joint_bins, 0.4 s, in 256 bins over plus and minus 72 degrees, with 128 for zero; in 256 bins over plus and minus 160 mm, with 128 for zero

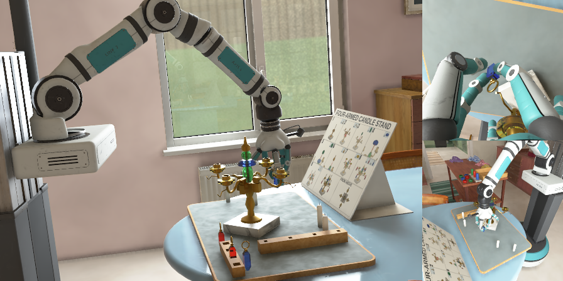R joints -20 50 85 5 40 144, 647 235 138, 6 8 -99, -61 -79 -10, 158, tips 0 -26 146, 14 -4 150, 69 95 129, -69 95 129, -13 -3 149. Torso joints 707. Base. Camera 434 -1369 543, 1 99 -17, 100 -3 -9

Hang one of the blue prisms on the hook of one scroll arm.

129 126 133 128 125 133 255 128 128 128 128 128 128 128 128 128 128 128 128 128 128 128 128 128 128 128
